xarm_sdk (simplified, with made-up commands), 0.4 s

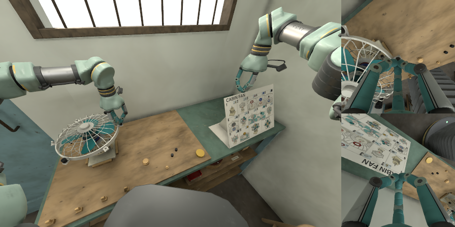R 641 -263 335, 0 0 -100, -50 86 0, 0, tips 0 -6 146, 7 5 147, -6 5 146. L 475 313 211, -1 0 -100, 53 -85 0, 0, tips 0 6 147, 8 -5 147, -6 -5 147. Base. Camera 112 12 592, 76 10 -64, 13 -99 0
right.set_servo_cartesian([640.5, -262.9, 334.9, -179.7, -0.1, -149.8])
right.set_gripper_position(0)
right.move_thumb(0.0, -6.1, 146.3)
right.move_index(6.7, 5.0, 146.9)
right.move_middle(-6.5, 5.4, 146.5)
left.set_servo_cartesian([474.7, 312.5, 210.8, -179.8, 0.3, 31.9])
left.set_gripper_position(0)
left.move_thumb(0.0, 6.2, 146.9)
left.move_index(7.8, -4.6, 147.2)
left.move_middle(-6.3, -4.5, 147.2)
base.move(0.0, 0.0, 0.0)

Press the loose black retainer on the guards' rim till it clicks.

right.set_servo_cartesian([639.9, -263.5, 335.1, -179.8, -0.1, -149.8])
right.move_thumb(0.0, -2.3, 144.3)
right.move_index(1.2, 2.3, 144.7)
right.move_middle(-1.8, 2.7, 144.7)
left.set_servo_cartesian([468.5, 378.3, 267.5, -180.4, 0.0, 56.4])
left.set_gripper_position(282)
left.move_thumb(0.0, 32.3, 146.5)
left.move_index(27.3, -16.1, 146.8)
left.move_middle(-27.6, -16.4, 146.2)
base.move(0.0, 0.1, 0.0)
